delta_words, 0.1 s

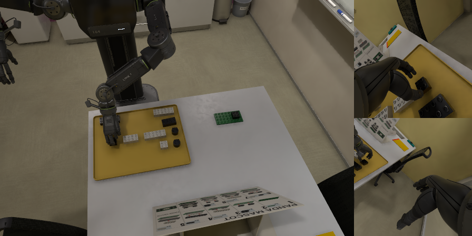R -596 652 669, 0 100 0, 20 0 -98, 81, tips 13 -10 103, 18 89 104, 3 90 105, -11 90 102, -24 88 86. L -268 908 544, 0 100 0, -17 0 99, 39, tips 13 -13 104, 19 -65 105, 5 -64 105, -9 -34 56, -18 -33 50. Base. Camera 1709, 1 81 58, 100 -1 0

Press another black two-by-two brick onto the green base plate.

R right 0 tipaway 0t500500500i500500500r500500500 L down 19 tipaway 0 open 1t500500500m500500500l500500500 B500500500
